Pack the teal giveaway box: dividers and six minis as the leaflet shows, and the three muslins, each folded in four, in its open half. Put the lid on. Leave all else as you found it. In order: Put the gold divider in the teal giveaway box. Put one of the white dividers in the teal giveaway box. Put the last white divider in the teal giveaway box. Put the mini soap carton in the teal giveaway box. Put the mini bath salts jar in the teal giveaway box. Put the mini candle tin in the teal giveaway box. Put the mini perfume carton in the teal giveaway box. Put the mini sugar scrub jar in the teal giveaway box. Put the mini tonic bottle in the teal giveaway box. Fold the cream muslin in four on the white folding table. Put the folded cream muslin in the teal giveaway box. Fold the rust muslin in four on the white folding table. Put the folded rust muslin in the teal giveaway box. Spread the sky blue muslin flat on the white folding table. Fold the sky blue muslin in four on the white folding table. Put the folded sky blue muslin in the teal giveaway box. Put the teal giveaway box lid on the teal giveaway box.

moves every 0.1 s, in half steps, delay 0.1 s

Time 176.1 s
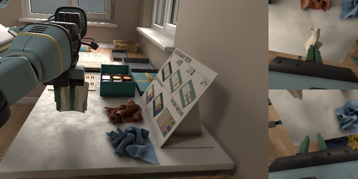C521 R453577411500600499599500514028e436540338 L446573455501600500513500401002e424526529

hold
hold
hold
hold
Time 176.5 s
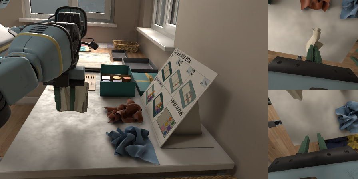C521 R453577411500600499599500514028e436540338 L446573455501600500513500401002e424526529

hold
hold
hold
hold
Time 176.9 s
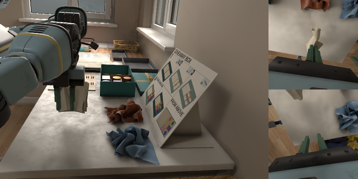C521 R453577411500600499599500514028e436540338 L446573455501600500513500401002e424526529

hold
hold
hold
hold
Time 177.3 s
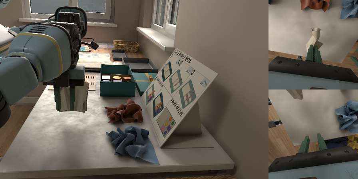C521 R453577411500600499599500514028e436540338 L446573455501600500513500401002e424526529

hold
hold
hold
hold
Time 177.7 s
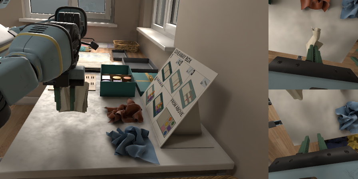C521 R453577411500600499599500514028e436540338 L446573455501600500513500401002e424526529

hold
hold
L500506500499500501500
L499512501496500501500
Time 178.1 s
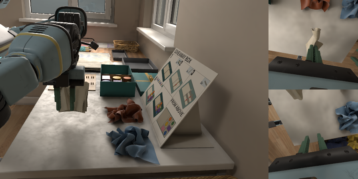C521 R453577411500600499599500514028e436540338 L446573455501600500513500401002e424526529

L499524504490500501500
L498532507486500500500
L498538513484500498500
L498536518484500498500
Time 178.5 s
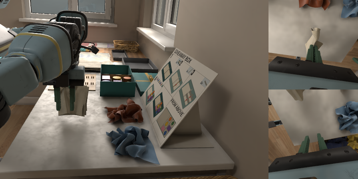C521 R453577411500600499599500514028e436540338 L445578456500600494513494401002e423531533

L497534523484500498500
L497532525484500498500
L497532528484500498500
L497530528484500498500
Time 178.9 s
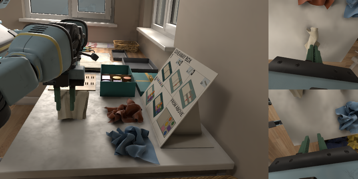C521 R453577411500600500599500514028e436540338 L445585460502598482513482402002e420538544

L497530528484500498500
L497530528484500498500
L495530530484500498500e465524550
L495528530484500498500e465524545
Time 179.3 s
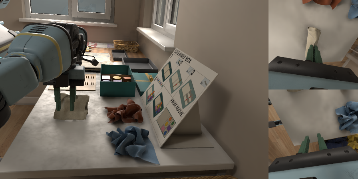C521 R453577411500600500599500514028e436540338 L444592466503596471512471405002e414546555

L495528530486498497500
L497528528487500498500
L498524530487500498500
L495524530486500500500
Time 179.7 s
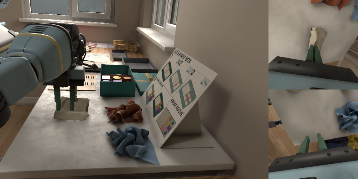C521 R453577411500600499599500514028e436541338 L443598472505592461512461409002e406552564

L495522530486500500500
L497520528487500498500
L497518528490500498500
L495518530493500498500
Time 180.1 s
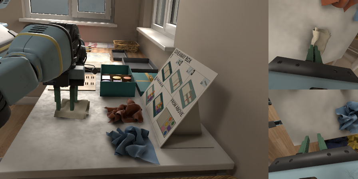C521 R453577411500600500599500514028e436541338 L442603479506588452511452413002e398557571

L495516530494500500500
L498512527494500500500
L500508520
L498506513
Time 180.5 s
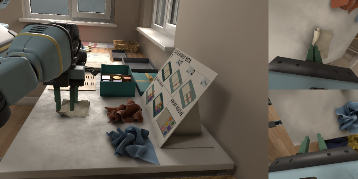C521 R453577411500600499599500514028e436541338 L441606485506585448511447416002e391559576

hold
hold
hold
hold
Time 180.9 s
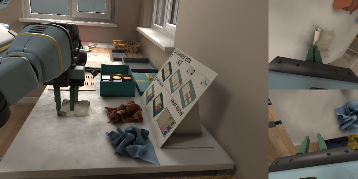C521 R453577411500600499599500514028e436541338 L441607486506585448511447416002e389559577

hold
L500492500503498500500
L501484499504498501500
L503470497510496502500
L504460496514496503500e526466486
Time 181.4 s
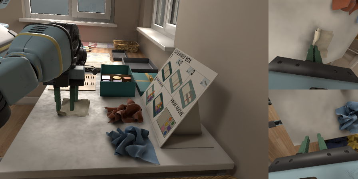C521 R453577411500600499599500514028e436541338 L441604486506586450513449415002e390558576

L504452496518494505500
L506448497518494505500
L506448500518494505500
L507446504520492506500
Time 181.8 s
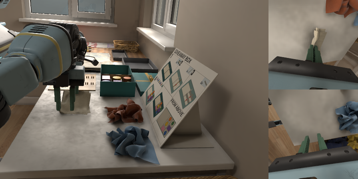C521 R453577411500600499599500514028e436540338 L442595486506591460517460410002e396551573

L510446513520486506500
L512446521518480505500
L514446531520474503500
L513446537521472505500e506452489
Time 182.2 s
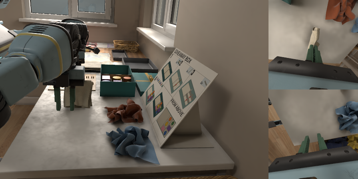C521 R453577411500600499599500514028e436540338 L444584488505596474527473408002e401543569

L513446540521472505500e502448487
L516446543523472503500e503454486
L516450548523472503500
L520452553518470502500
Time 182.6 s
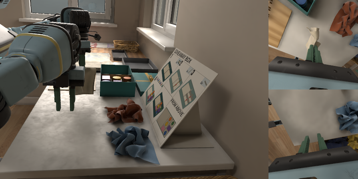C521 R453577411500600499599500514028e436541338 L448571498506600493549491413002e402533566

L523464561510468499500
L527470566503468494500
L530476574499466490500
L532480577497466489500
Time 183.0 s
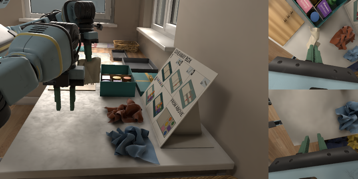C521 R453577411500600499599500514028e436540338 L453563511509600500568494427002e399529567

L532484580496466490500e468502525
L534484578497466491500e468498522
L532482580497466491500
L532484580499466490500
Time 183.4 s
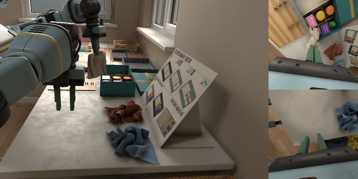C521 R453577411500600499599500514028e436540338 L459559529515599501584487447002e392529572

L535488577497468489500
L537490576496468490500
L537494573495470489500
L538498571495474489500
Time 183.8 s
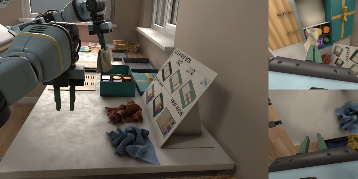C521 R453577411500600499599500514028e436540338 L467556545522598502593480469002e389530575

L540500570495476489500e493500504
L540500567495476489500
L540500567495474489500
L540504567495474489500
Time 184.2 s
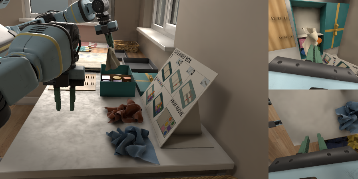C521 R453577411500600499599500514028e436540338 L474556558529596503595472485002e388531576

L540504564495474489500
L540504562495476489500
L541506555496482490500
L542510546499488490500
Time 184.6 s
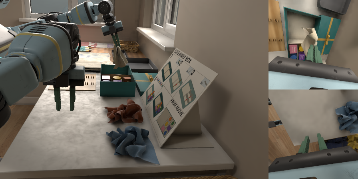C521 R453577411500600499599500514028e436540338 L483557574536593504593464506002e390533575

L542514538500492492500
L539516529500494492500
L529512519
L518508510500498497500
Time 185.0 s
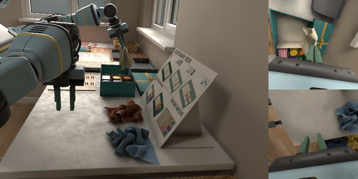C521 R453577411500600499599500514028e436540338 L492560582541591506590459511002e395534572

L508504506
hold
hold
hold
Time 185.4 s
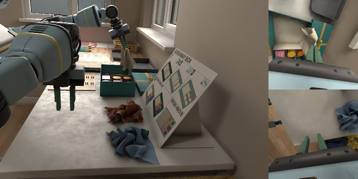C521 R453577411500600499599500514028e436540338 L493561583542591506590458512002e397535570

hold
hold
hold
hold
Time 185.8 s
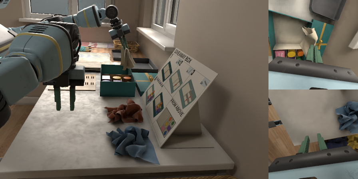C521 R453577411500600499599500514028e436540338 L493561583542591506590458512002e397535570

hold
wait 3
L504504499499500499500
L511510500
L520518500500500497500
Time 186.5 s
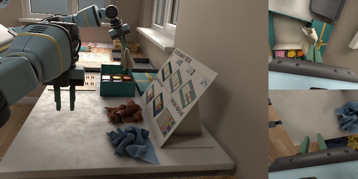C521 R453577411500600499599500514028e436540338 L493561583542591506590458512002e397535570

L527526499e517504486
L527532499500500497500e519504488
L523534500
L516538502
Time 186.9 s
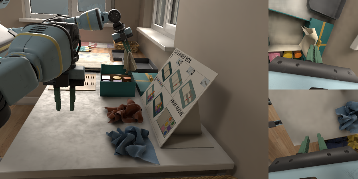C521 R453577411500600499599500514028e436540338 L499567583543590505589456512002e400536568

L510540502
L503540500
L496538499500500503500
L486536500499500504500
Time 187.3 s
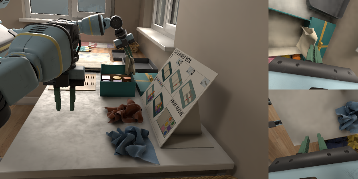C521 R453577411500600499599500514028e436540338 L501575583544590505589456512002e402540568

L479532498500500506500
L475530497500500506500
L470528495498500507500
L468530495498500507500
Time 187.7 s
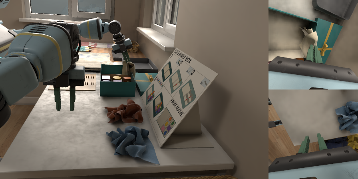C521 R453577411500600499599500514028e436540338 L497582582540591505591459512002e398543571

L466528496498500507500
L466528496
L465526495499500504500
L465528495500500506500
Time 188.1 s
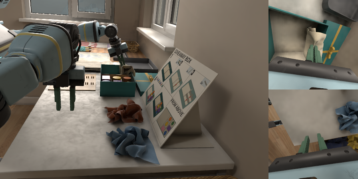C521 R453577411500600499599500514028e436540338 L490588581537593505592463512002e393545575

L468526495498500507500e477502514
L469526497e480500514
L469522497499500504500
L468524495500500506500
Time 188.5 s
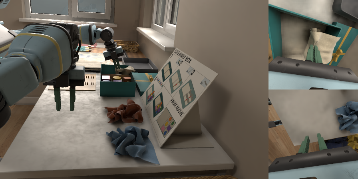C521 R453577411500600499599500514028e436540338 L483594580533594504593467513002e387546578

L470524495498500507500
L472522497498500507500
L472522497
L472520497500500503500
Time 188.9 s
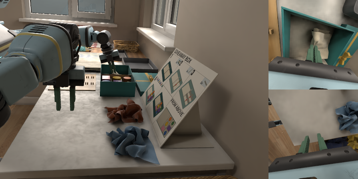C521 R453577411500600499599500514028e436540338 L477599579529596503595471513002e383548580

L475518497500500503500
L477518497500500503500
L480516497
L484512498499500501500
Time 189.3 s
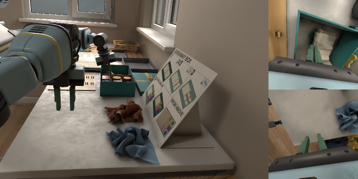C521 R453577411500600499599500514028e436540338 L471603579527596504595473513002e378549582

L489508500
hold
hold
hold
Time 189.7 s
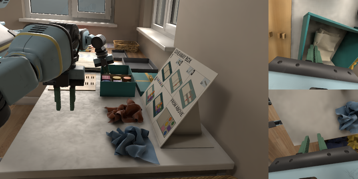C521 R453577411500600499599500514028e436540338 L469605578527596503595473513002e376550583

hold
hold
L503500500500500500513
L504500501
L504498501
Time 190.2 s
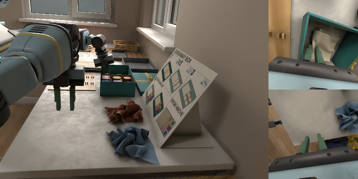C521 R453577411500600499599500514028e436540338 L469605578527596503595473513011e377550583

L503496500
L501492499
L500490500500500503500
L500484500
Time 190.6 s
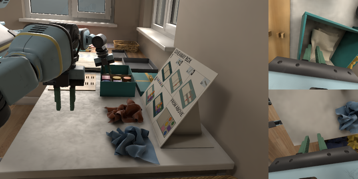C521 R453577411500600499599500514028e436540338 L469604578526596503596474513015e377550583

L499476499500500506500
L499470499500500506500
L500464500500500506500
L500458500498500507500
